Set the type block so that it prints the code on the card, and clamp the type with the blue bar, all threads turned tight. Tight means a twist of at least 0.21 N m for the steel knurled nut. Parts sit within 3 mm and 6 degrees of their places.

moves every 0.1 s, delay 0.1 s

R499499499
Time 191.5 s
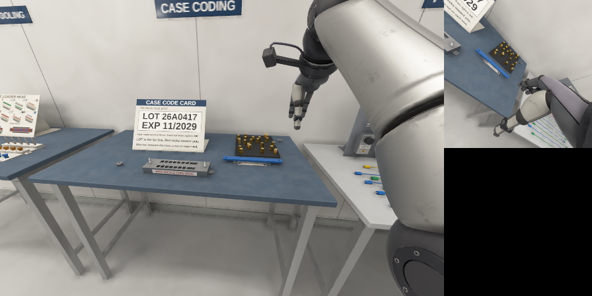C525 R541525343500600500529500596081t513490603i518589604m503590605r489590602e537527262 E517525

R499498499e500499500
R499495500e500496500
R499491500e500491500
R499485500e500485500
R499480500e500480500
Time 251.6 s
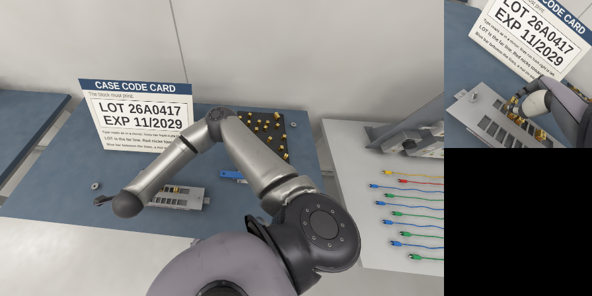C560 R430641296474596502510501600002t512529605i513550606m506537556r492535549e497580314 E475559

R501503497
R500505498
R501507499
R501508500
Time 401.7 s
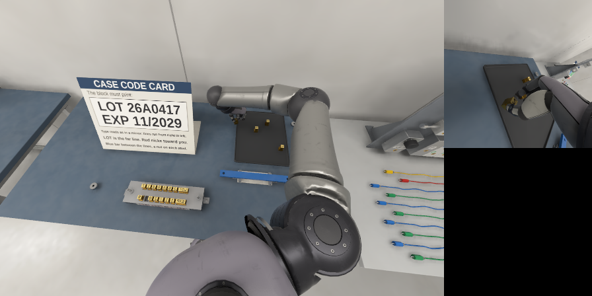C560 R511640365500600500586500551003t513527604i513549606m506537557r491534550e554570320 E475559

R475492458499457500500
R476493462500457500500
R476494464500457500500
R476494466500457500500e519499491
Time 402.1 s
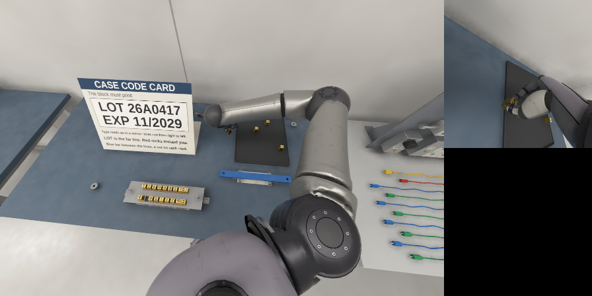C560 R503638352500600500554500584003t513527605i513548606m506537555r491535550e561567317 E475559

R476495468499457500500e518499491
R477495470499457500500
R478495471500457500500
R477496471500457500500
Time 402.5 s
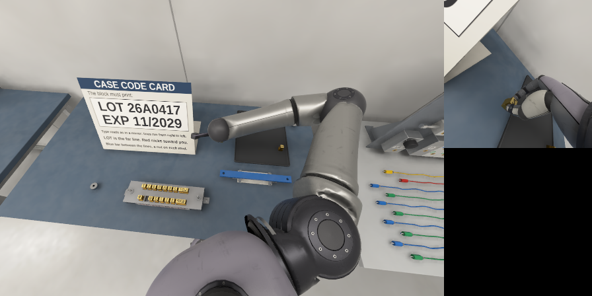C560 R495636341500600500504500600003t513527605i513548606m506537555r491535550e566566314 E475559

R477496472500457501500
R477497472499457501500
R477497473500456500500t501507498i501494498m500501499r500501499
R477497473500456500500
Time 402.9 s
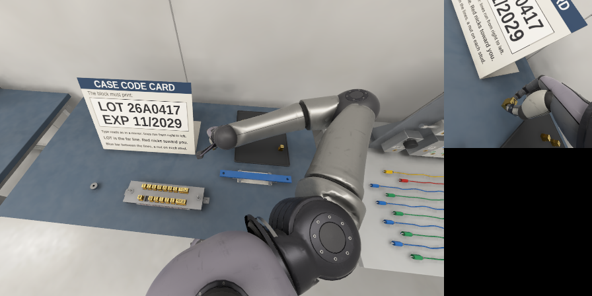C560 R487635332500600500452500588003t513527605i513548606m506537555r491535550e570565312 E475559

R476497475500457500500e499496500
R476497475499457500500e494493503
R475497475499457501500e488489506
R475497475500457501500e480484509
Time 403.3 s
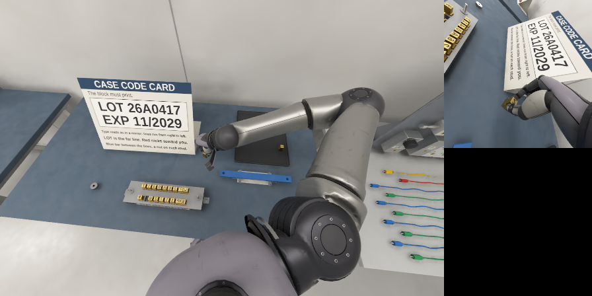C560 R479635323501600500414501551003t513527605i513549606m506538555r491536549e568563313 E475559

R475498475500457501500e474481511
R474498475500456500500e467481513
R473499476500457500500e465487513
R472498476500457500500e465501514
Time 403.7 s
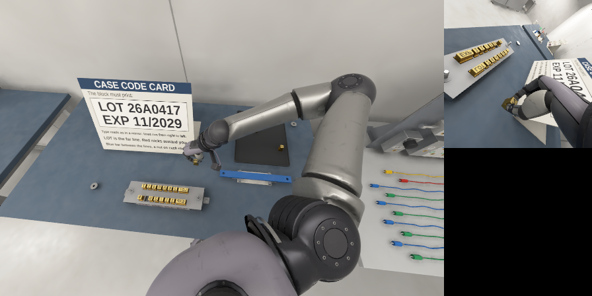C560 R469634313501600500400501493003t513527605i513549606m506538555r491536549e558556317 E475559

R471498475500457500500e466514514
R471498473500456501500e464523514
R469499472499455501500
R467499472499456501500
